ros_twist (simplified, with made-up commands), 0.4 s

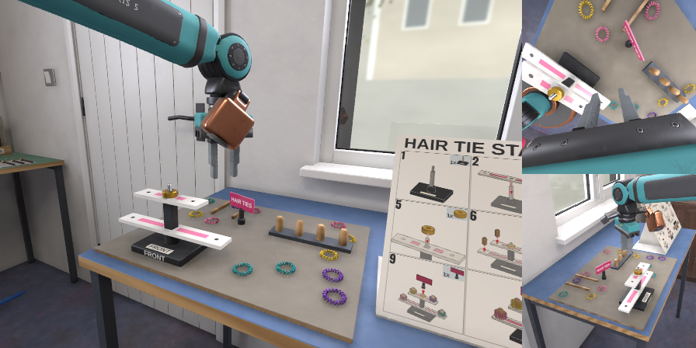R 619 -259 930, 0 0 -100, 76 -66 0, 33. Camera 124 -531 1059, 91 35 -23, 36 -93 3

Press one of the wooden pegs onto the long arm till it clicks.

twist: {linear: {x: 0.132, y: -0.149, z: -0.110}, angular: {x: 0.00, y: -0.01, z: 0.15}}
gripper: {position: 0.033}
